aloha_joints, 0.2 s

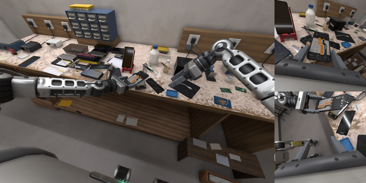R joints 65 25 -58 70 -81 84 -38, 512 -47 168, -16 63 -76, 94 -13 -31, 70. L joints 59 58 -95 102 -32 -18 -74, 541 181 88, 80 -47 -37, -51 -86 -1, 74. Torso joints 417. Camera 116 21 508, 64 18 -75, 27 -96 0
[1.032, 1.017, -1.652, 1.785, -0.566, -0.318, -1.297, 0.67, 1.131, 0.436, -1.005, 1.230, -1.419, 1.469, -0.669, 0.64, 0.417]

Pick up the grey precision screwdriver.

[0.993, 1.060, -1.643, 1.809, -0.519, -0.488, -1.281, 0.58, 1.075, 0.496, -0.987, 1.383, -1.405, 1.390, -0.397, 0.56, 0.417]
